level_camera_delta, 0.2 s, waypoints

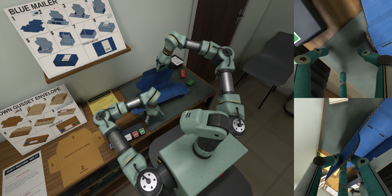R 40 625 768, -33 93 14, 39 27 -88, 0, tips 0 -10 146, 5 3 145, -4 3 146. L -14 816 502, -2 100 3, -41 -4 91, 80, tips 0 48 146, 41 -24 146, -41 -24 146. Base. Camera 862, -5 77 64, 100 6 0

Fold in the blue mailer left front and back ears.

R499502499500500499542t500529479i467480465m535480463 L480500510500500500472t500484500i487507500m513507500 B500500499
